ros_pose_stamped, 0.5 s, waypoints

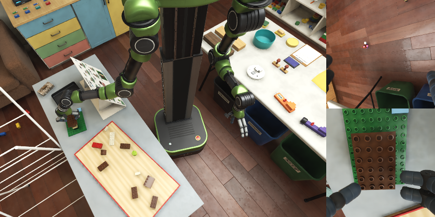R 48 -784 880, 0 -2 -100, -23 97 -2, 48, tips 0 -33 129, 12 32 130, -12 32 131. L 369 235 953, 55 3 -84, -83 -4 -55, 126, tips 0 75 145, 12 -74 147, -12 -73 147. Base. Camera 758 -260 2107, -47 7 -88, 20 98 -3
right_pose: {position: {x: 0.0477, y: -0.7845, z: 0.8800}, orientation: {x: -0.117, y: 0.993, z: -0.011, w: 0.001}}
right_gripper: {position: 0.0475}
right_thumb: {thumb_x: 0.0000, thumb_y: -0.0329, thumb_z: 0.1292}
right_index: {index_x: 0.0115, index_y: 0.0317, index_z: 0.1304}
right_middle: {middle_x: -0.0115, middle_y: 0.0318, middle_z: 0.1306}
left_pose: {position: {x: 0.3687, y: 0.2350, z: 0.9529}, orientation: {x: -0.695, y: 0.659, z: -0.197, w: 0.209}}
left_gripper: {position: 0.1261}
left_thumb: {thumb_x: 0.0000, thumb_y: 0.0752, thumb_z: 0.1454}
left_index: {index_x: 0.0115, index_y: -0.0741, index_z: 0.1465}
left_middle: {middle_x: -0.0115, middle_y: -0.0735, middle_z: 0.1465}
base: {forward: 0.0000, left: 0.0000, turn_left: 0.000}

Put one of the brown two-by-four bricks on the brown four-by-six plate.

right_pose: {position: {x: 0.1782, y: -0.7211, z: 0.8980}, orientation: {x: -0.463, y: 0.886, z: -0.008, w: 0.004}}
right_gripper: {position: 0.0476}
right_thumb: {thumb_x: 0.0000, thumb_y: -0.0322, thumb_z: 0.1291}
right_index: {index_x: 0.0115, index_y: 0.0316, index_z: 0.1305}
right_middle: {middle_x: -0.0115, middle_y: 0.0317, middle_z: 0.1307}
left_pose: {position: {x: 0.3690, y: 0.2351, z: 0.9527}, orientation: {x: -0.696, y: 0.659, z: -0.197, w: 0.208}}
